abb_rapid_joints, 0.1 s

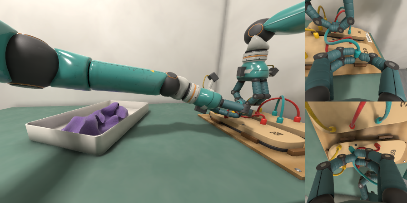R joints 106 71 -83 82 101 -84 -153, 574 -307 71, 0 1 -100, -99 -11 0, 0, tips 0 -9 130, 12 4 131, -12 4 131. L joints 94 25 -75 76 -47 26 -139, 498 -241 64, -6 -93 -35, -97 -2 22, 6, tips 0 14 129, 12 -10 130, -12 -9 130. Torso joints 421. Base. Camera 195 5 160, 98 5 -20, 6 -100 0
T_ROB_R: MoveAbsJ [106.3,71.2,-82.6,82.1,100.5,-84.2,-152.8], vmax, fine, tool0;
T_ROB_R: g_MoveTo 0.0;
T_ROB_R: Set_thumb [0.0,-9.1,130.3];
T_ROB_R: Set_index [11.5,4.5,130.9];
T_ROB_R: Set_middle [-11.5,4.0,130.6];
T_ROB_L: MoveAbsJ [94.2,25.4,-74.8,75.7,-46.7,26.2,-138.9], vmax, fine, tool0;
T_ROB_L: g_MoveTo 6.4;
T_ROB_L: Set_thumb [0.0,13.9,129.2];
T_ROB_L: Set_index [11.5,-10.3,130.3];
T_ROB_L: Set_middle [-11.5,-9.0,130.2];
Set_torso [421.5];
Set_base [0.0,0.0,0.0];

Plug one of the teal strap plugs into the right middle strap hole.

T_ROB_R: MoveAbsJ [105.4,72.8,-82.5,85.5,100.1,-83.3,-151.2], vmax, fine, tool0;
T_ROB_R: Set_thumb [0.0,-1.4,125.3];
T_ROB_R: Set_index [11.5,-1.5,127.1];
T_ROB_R: Set_middle [-11.5,-1.1,127.3];
T_ROB_L: g_MoveTo 0.0;
T_ROB_L: Set_thumb [0.0,11.9,128.2];
T_ROB_L: Set_index [11.5,-6.7,128.7];
T_ROB_L: Set_middle [-11.5,-7.0,129.2];
